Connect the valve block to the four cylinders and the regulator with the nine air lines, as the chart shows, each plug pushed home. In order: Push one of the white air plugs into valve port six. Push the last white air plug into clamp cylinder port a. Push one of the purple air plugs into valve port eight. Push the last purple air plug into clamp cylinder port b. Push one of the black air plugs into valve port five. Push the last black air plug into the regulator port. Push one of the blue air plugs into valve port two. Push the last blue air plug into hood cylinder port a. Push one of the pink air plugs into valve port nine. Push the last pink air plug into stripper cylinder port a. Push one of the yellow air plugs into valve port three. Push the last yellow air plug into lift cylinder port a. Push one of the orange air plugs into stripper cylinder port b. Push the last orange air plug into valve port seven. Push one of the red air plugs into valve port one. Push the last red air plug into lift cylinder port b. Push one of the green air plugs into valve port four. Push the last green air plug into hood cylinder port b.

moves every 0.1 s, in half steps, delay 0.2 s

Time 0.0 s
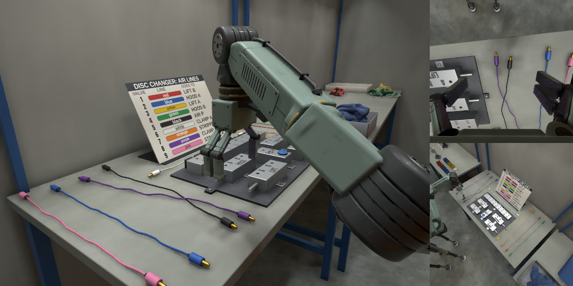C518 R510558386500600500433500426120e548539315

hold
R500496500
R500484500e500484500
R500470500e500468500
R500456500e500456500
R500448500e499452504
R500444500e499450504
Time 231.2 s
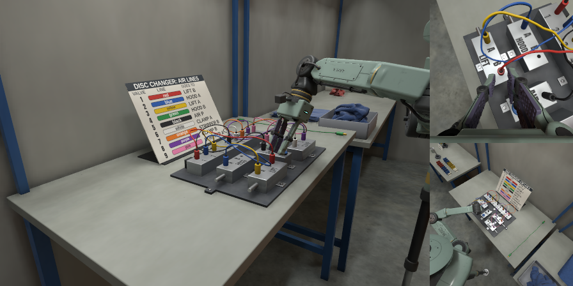C518 R547563444458588476451500587024e609519377

R494414519506554489500
R526436540512556482500
R568464567514546474500
R593482583514538470500
R601490585513532468500
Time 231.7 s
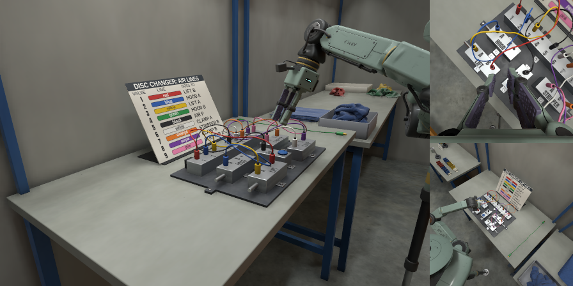C518 R556544455467594501491496599024e610519377

R603494583511530468500e459502530
R601496581509528467500e453500537
R605496584507530467500
R605494584507530467500
R605494582505530466500
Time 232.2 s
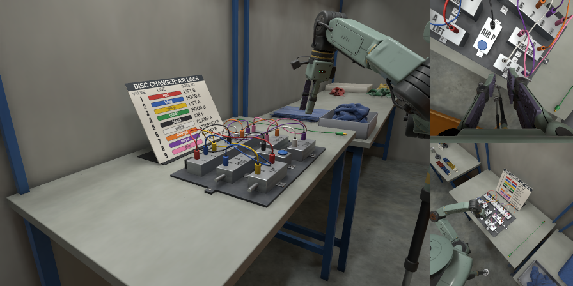C518 R580542474493599513512488598024e600518385

R603494581503530466500
R603496583503530466500
R602500587501532465500
R600506589499532465500
R596510590499532467500e440506612
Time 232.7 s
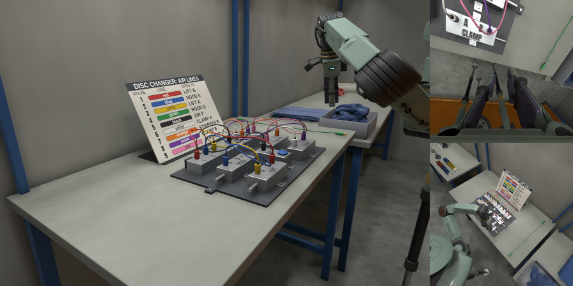C518 R609541497527595512536478591024e587514403

R589520592498530469500e443512623
R580530595498528471500e450518629
R569544600497526475500e458526632
R551558599498520479500
R530574592499514485500
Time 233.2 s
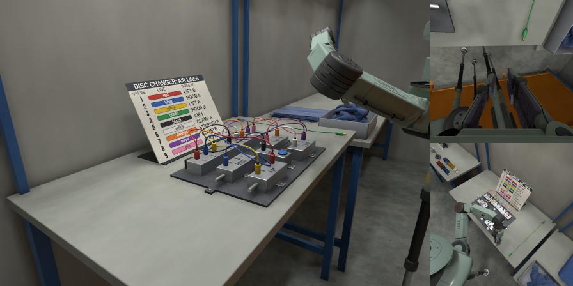C518 R629548521551586499552470580024e574516435

R512584586500508490500
R501582574501504494500
R497572563501502496500
R497558551502502498500
R498546540502502498500
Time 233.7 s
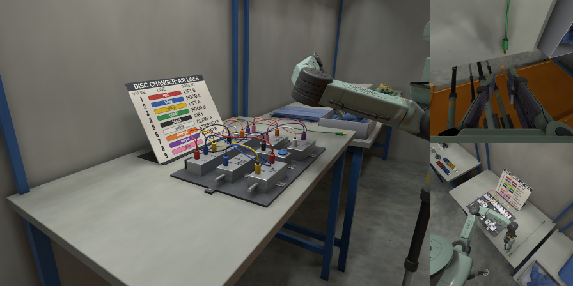C518 R631567541558581494555467577024e570526457

R498536528
R498522518
R500512508
hold
R500500500500500500500
